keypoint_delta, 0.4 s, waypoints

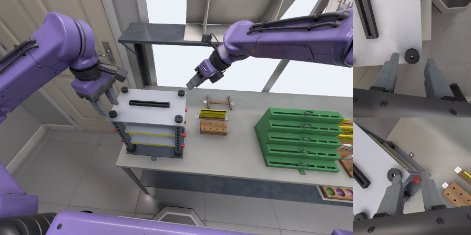R 65 341 434, -50 84 21, 68 23 70, 30. L -221 334 310, 0 100 0, -35 0 -94, 43. Base. Head 6 52. Camera 654, 0 78 62, 100 0 0

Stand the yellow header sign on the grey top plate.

R537544487470446573482468543 L500500500499500500499500500 B500500500
